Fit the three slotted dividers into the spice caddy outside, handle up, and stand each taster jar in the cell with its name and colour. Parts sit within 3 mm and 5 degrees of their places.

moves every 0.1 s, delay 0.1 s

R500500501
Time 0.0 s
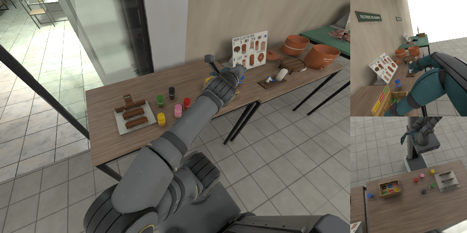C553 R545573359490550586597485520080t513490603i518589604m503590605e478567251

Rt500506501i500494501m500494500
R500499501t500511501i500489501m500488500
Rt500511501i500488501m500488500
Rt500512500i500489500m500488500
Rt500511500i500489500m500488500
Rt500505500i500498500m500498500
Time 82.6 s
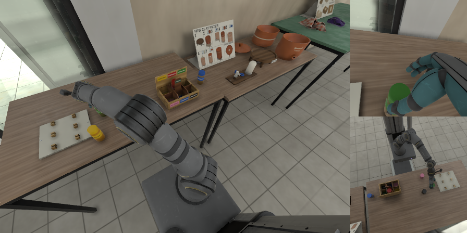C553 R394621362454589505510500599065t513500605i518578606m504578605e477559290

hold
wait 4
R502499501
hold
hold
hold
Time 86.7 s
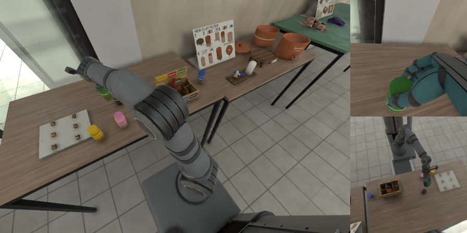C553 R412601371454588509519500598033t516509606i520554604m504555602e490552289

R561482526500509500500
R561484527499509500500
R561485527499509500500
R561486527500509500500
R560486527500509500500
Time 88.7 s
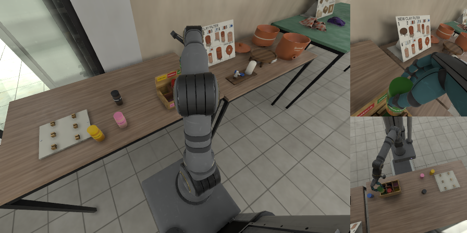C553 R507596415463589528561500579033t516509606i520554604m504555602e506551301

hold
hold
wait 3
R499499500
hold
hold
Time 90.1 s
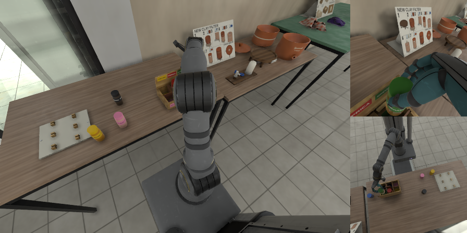C553 R509606416461588527562504578033t516509606i520554604m504555602e506553304

R500545501
R500537500
R500527500
R501518500
R501512500
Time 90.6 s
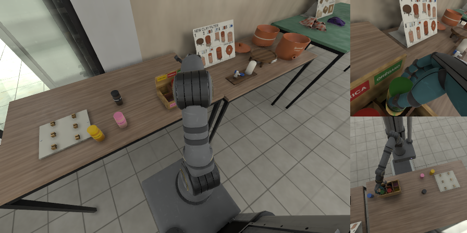C553 R509623417460588526562506578033t516509606i520554604m504555602e506555309

hold
hold
R500500500
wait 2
Rt500517498i499492497m500492496
R500499500t499500500i500499500m500499500
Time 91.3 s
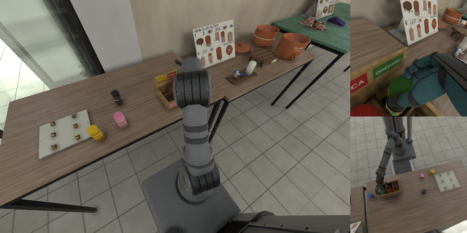C553 R509626417460588526562506578033t516509606i520554604m504555602e506556310

Rt500499500i500501500m500501500
Rt500499500i500502500m500502500
Rt500499501i500502500m500503500
Rt500498501i500503500m500503500
Rt499491499i500512501m500512502
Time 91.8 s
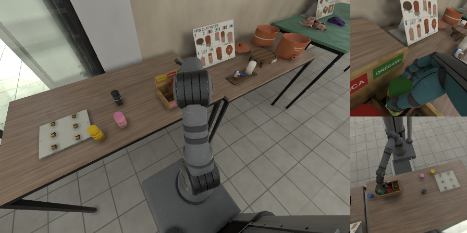C553 R509626417460588526562506578038t516505606i521557604m504557602e506556310

R500498500t498490498i499518501m500518502
R500487500i498518501m500517502
R498473499t498495499
R490460492501498500500t499499499i498505500
R479455483501496500500t499501500
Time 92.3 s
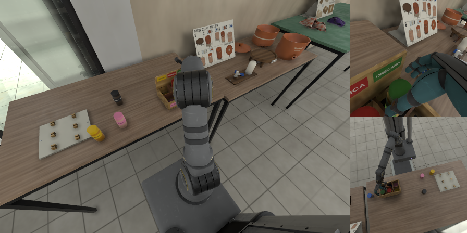C553 R509623417460588526562506578068t514495605i519576605m503576605e506555309

R466462472500494499500t499503500m500501501
R457474464500493499500t500503500
R451488459500492499500t500504499m500501500
R449496457500492499500
R448502457500491499500
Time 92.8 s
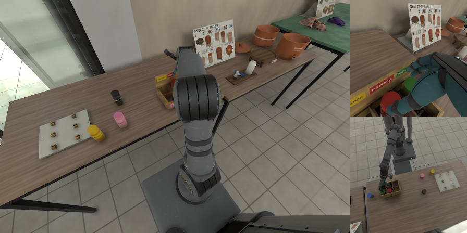C553 R495609405459588524556504583066t513499605i518578605m503578606e506549295

R448505457500491499500
R448507457500491500500
R448508457499491499500
R448508457500492499500
R448508457500492499500
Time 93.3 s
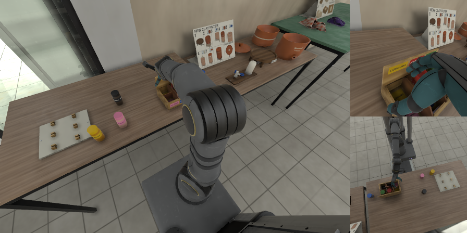C553 R473611386457588519545503589065t513500604i518578605m503578605e512546283

R448508457500492500500
R448508458500491499500
R448507458500491499500
R448507457500491499500
R449508457500491499500
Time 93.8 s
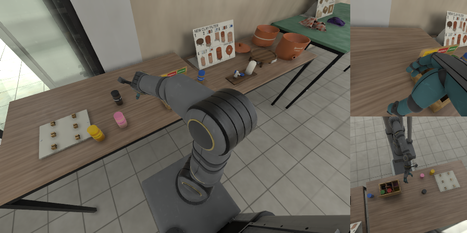C553 R451614368457589514534501594065t513500604i518578605m503578605e513546280

R448508457500491499500
R448508458500492500500
R448508458500492500500
R449508457500492500500
R449508457500491499500
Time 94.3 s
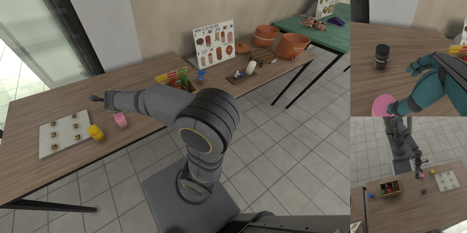C553 R429617349456589509522501597065t513500604i518578605m503578605e508546280

R449507457500491499500
R449507458500491499500
R454506463500492500500
R463506470500494500500
R477503481500496500500
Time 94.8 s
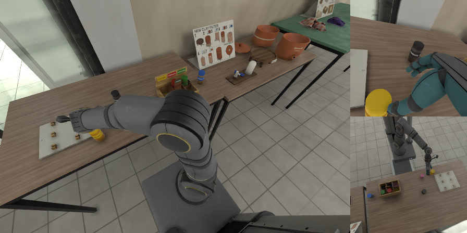C553 R408621330457590504510500600065t513500604i518578605m503578605e497548281

hold
hold
R501500501
hold
hold
hold
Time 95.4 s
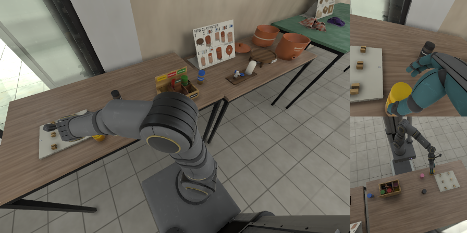C553 R402622325457590503506500600065t513500604i518578605m503578605e493549281

hold
R501500502
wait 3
R501506501t500505500i500498500m500497500
R501513500t500507500i500495500m500495500
R501518500t500507500m500495500
R501518500t500506500i500495500m500495500
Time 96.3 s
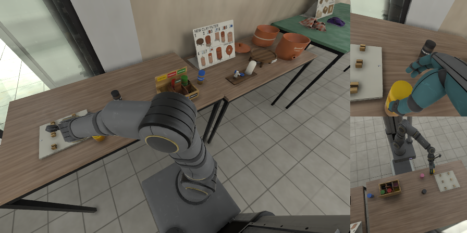C553 R402624325457590503506500600057t513505604i518575605m504575605e493549281

R501512501t500504500i500495500m500495500
Ri500495500m500495500
Rt500510500i500494500m500497500
Rt500501500i500499500
Rm500499500
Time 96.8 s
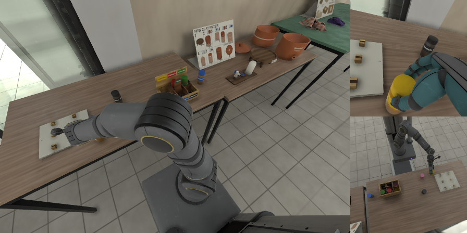C553 R402628325457590503506500600042t513513604i518567605m504569605e491550282

Rt500502500i500495500m500495500
Rt502516500i500490501m500488501
Rt503525498i500480496m500482495
Rt503528495i500481495m500482493
Rt502533491i500480495m500481493
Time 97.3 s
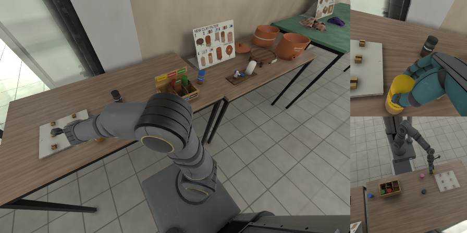C553 R402628325457590503506500600034t515515606i519561606m503562605e491550282

Rt500534491i500481494m501482492
hold
Ri498481494
Rt500536490
hold
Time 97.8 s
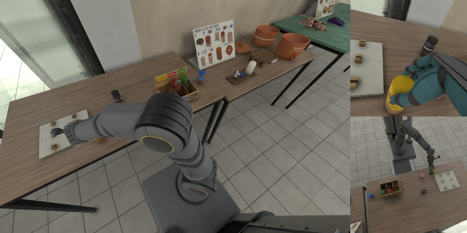C553 R402628325457590503506500600033t515513606i521558605m504559604e491550282

hold
R501485501
R502468502500501500500
R507449507500503500500
R514440513500505500500
R525441522500508500500
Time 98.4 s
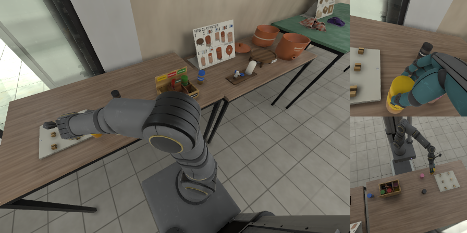C553 R404617326457590504508500600033t514513606i521557605m504559604e495549281

R533447529500511500500
R542460538500514500500
R547471543500516500500
R551483546500518500500
R552491547500518500500
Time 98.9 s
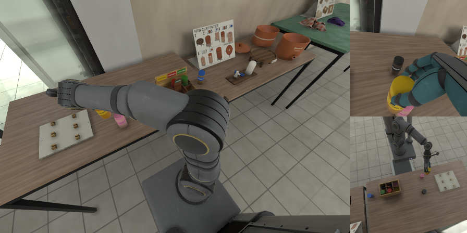C553 R419599341458590511526500597033t513513606i521557605m504559604e505546279

R553497547500519500500
R553500548500518500500
R553502548500519500500
R553502548500519500500
R553503547500519500500
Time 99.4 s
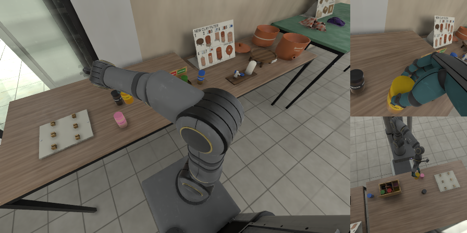C553 R441598361462590522551501586033t513513606i521557605m504559604e509546280

R553502548500518499500
R553502548500518499500
R553502548500519499500
R553502548500519500500
R552502547501518500500
